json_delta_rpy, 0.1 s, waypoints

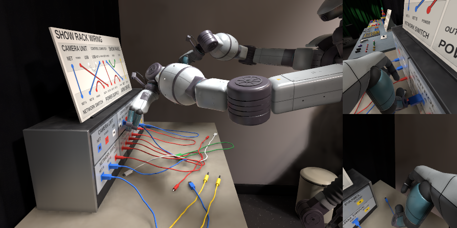R 778 -349 1133, 45 17 -88, 35 -94 0, 21, tips 24 29 134, 25 87 135, 9 54 93. L 936 92 973, 37 0 -93, 1 -100 1, 12, tips 26 -35 133, 26 -82 135, 9 -54 93. Base. Camera 697 960 1275, 8 -96 -26, -100 -8 -1

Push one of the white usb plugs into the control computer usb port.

{"right": {"position": {"x": 0.3, "y": 0.7, "z": 0.1}, "rotation": {"roll": -0.3, "pitch": 0.0, "yaw": 0.0}, "grip": 0.17, "thumb": {"thumb_x": 0.0, "thumb_y": -0.2, "thumb_z": 0.0}, "index": {"index_x": 0.1, "index_y": 0.6, "index_z": -0.1}, "middle": {"middle_x": 0.0, "middle_y": 0.0, "middle_z": 0.1}}, "left": {"position": {"x": 0.0, "y": -0.1, "z": -1.4}, "rotation": {"roll": 0.3, "pitch": 0.2, "yaw": -0.1}, "grip": 0.05, "thumb": {"thumb_x": -2.1, "thumb_y": -3.5, "thumb_z": 0.4}, "index": {"index_x": 0.0, "index_y": 4.5, "index_z": 0.0}, "middle": {"middle_x": 0.0, "middle_y": 0.3, "middle_z": -0.3}}, "base": {"forward": -0.1, "left": 0.1, "turn_left": 0.0}}
